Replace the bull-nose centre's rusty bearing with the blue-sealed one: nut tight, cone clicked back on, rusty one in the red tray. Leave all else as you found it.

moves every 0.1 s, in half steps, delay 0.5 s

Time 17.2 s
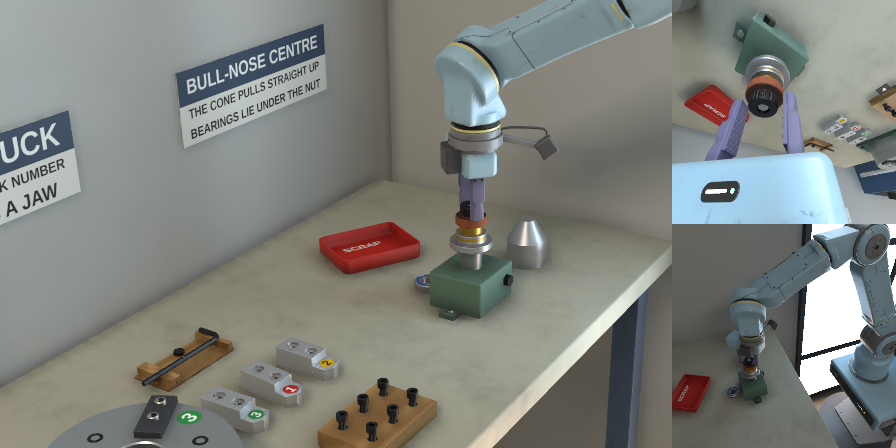C523 R538638572500600500495500400042e598556525

R493500519500614500500
R497500520500616500500
R502500520500618500500
R504500519500618500500
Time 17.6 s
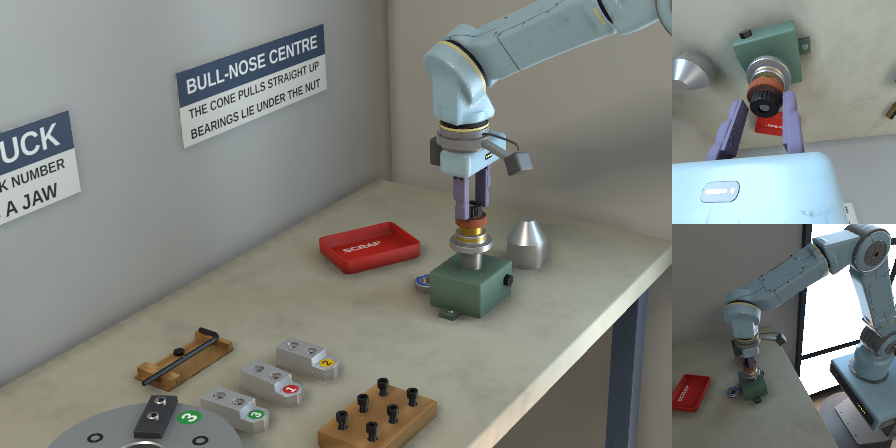C523 R535638573500600500425500434042e592558524

R510502518500620500500
R515500514500618500500
R517500511500618500500e476508478
R519500507500618500500
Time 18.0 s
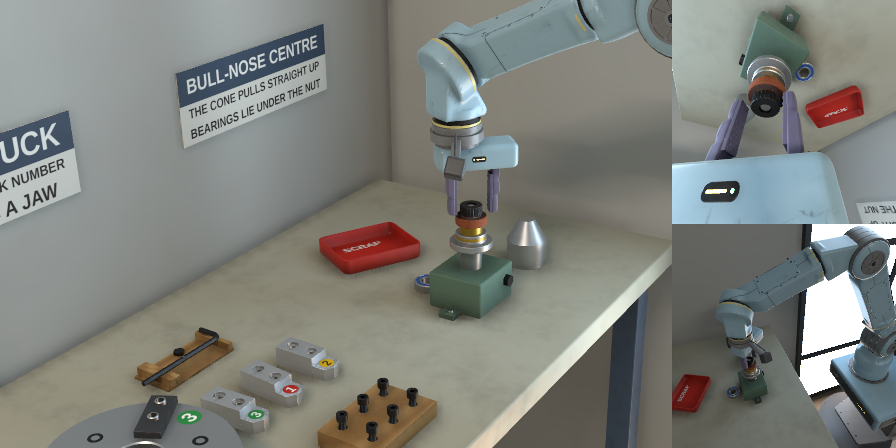C523 R533638577500600500401500514042e587560522

R520500503500618500500
R521500501500618500500
R519502496500618500500
R518502490500616500500
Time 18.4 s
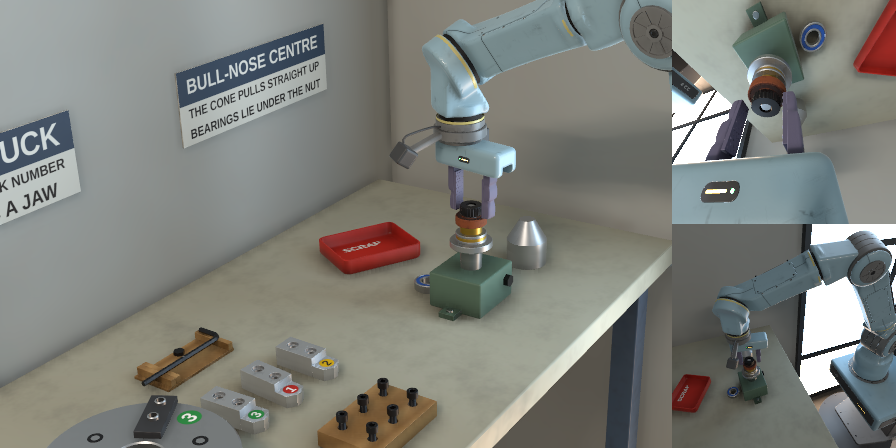C523 R535638581500600500440500580042e584561520

R516500486500618500500
R509500482499616497500
R503500483499604497500e458528457
R499502487500578500500e450536459
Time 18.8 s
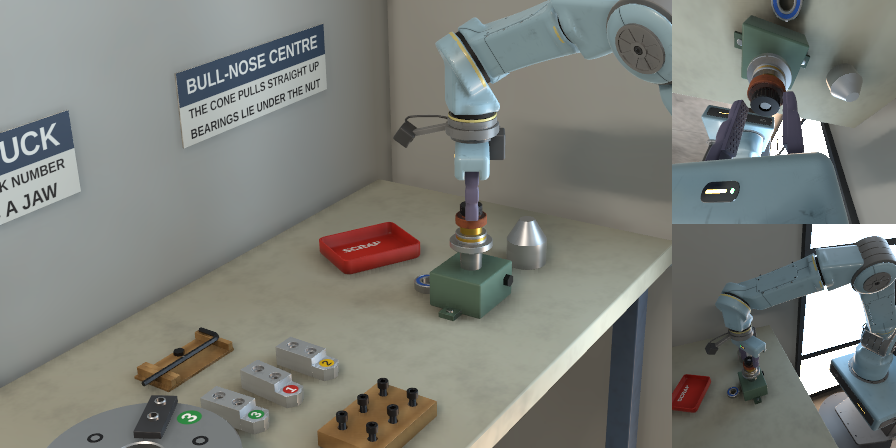C523 R540638582500600500534500594042e578563512

R498500492502552501500e455536467
R498500496500524500500
R498500499500506500460
R497500501500500500460e490508496
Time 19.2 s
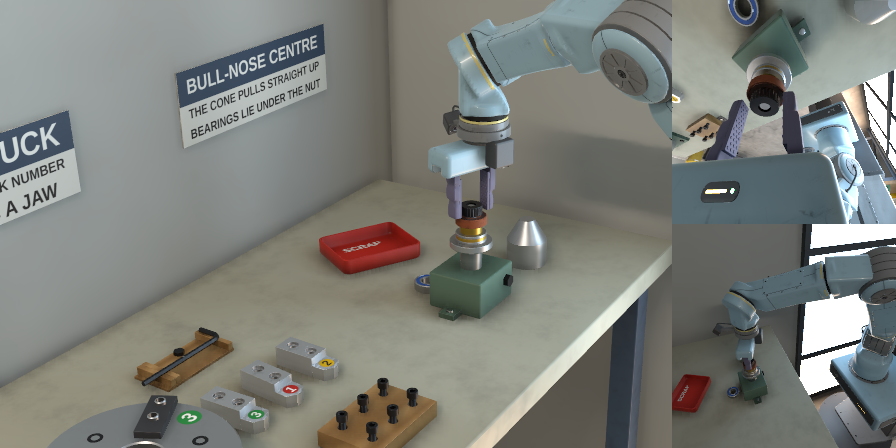C523 R543638578500600500594500535042e571567504

R497500501500490500460e484514495
R498502503500468500466e496504502
R497502508500440500500
R495502511500412500500
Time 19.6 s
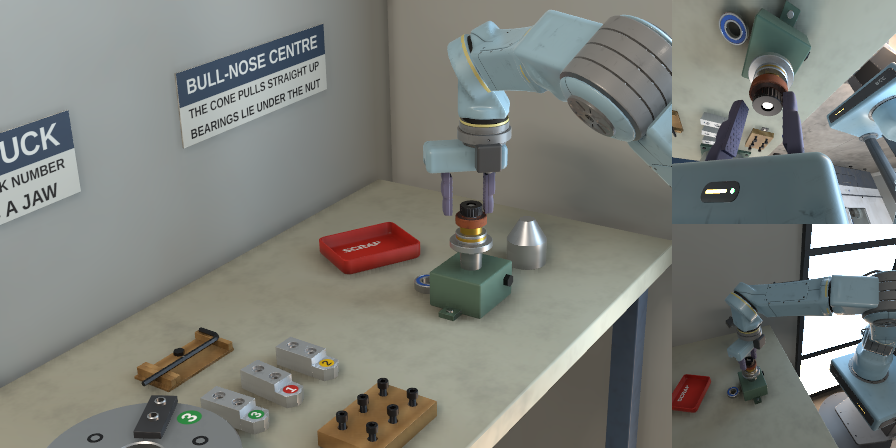C523 R542638577500600500600500502042e565572500

R493502512500392500500
R489500510500384500500
R487500509500382500500
R485500505500380500500
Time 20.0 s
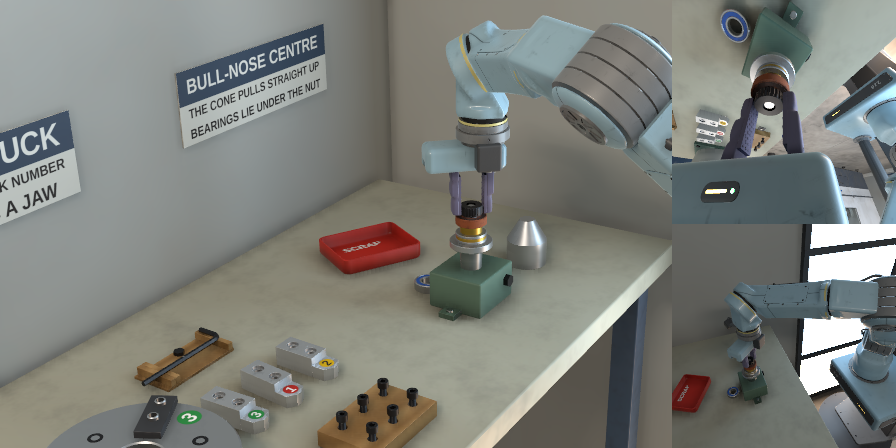C523 R542637577500600500599500513029e564573499

R485500502500382500500
R483500497500382500500
R485500493500382500500
R485500490499382502500
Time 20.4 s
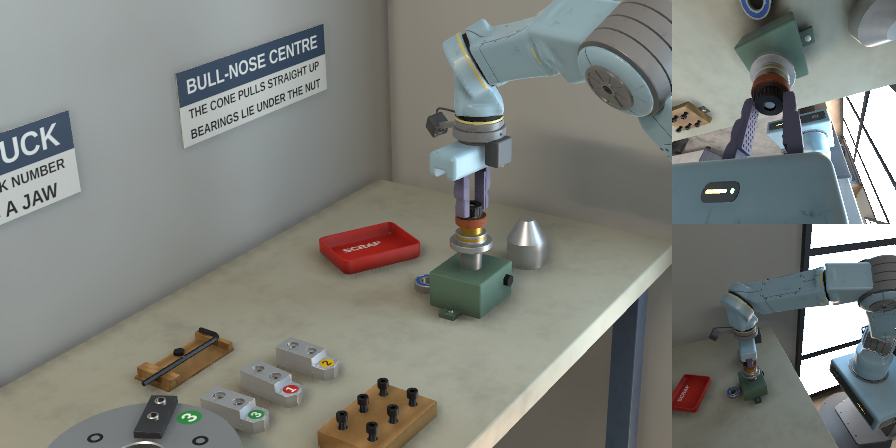C523 R541637580500600500555500584028e574566508

R487500487498380499500
R489500484498380499500
R493500481497384501500
R497500482498386499500
